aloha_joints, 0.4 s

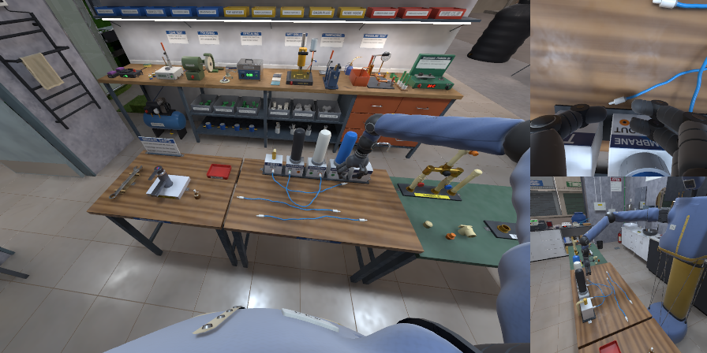R joints 88 46 -113 78 -64 2 37, 858 -460 87, 4 -1 -100, 8 100 0, 34, tips 0 -29 159, 15 28 160, -15 28 160. Torso joints 844. Base. Camera 138 -5 859, 67 3 -74, 4 -100 -1
[1.541, 0.807, -1.976, 1.354, -1.116, 0.036, 0.647, 0.22, 0.000, -0.029, 0.159, 0.015, 0.028, 0.160, -0.015, 0.028, 0.160, 0.844, 0.000, 0.000, 0.000]

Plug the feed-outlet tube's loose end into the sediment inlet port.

[1.524, 0.775, -1.983, 1.248, -1.130, 0.099, 0.584, 0.22, 0.000, -0.030, 0.159, 0.015, 0.028, 0.160, -0.015, 0.028, 0.159, 0.844, 0.000, 0.000, 0.000]
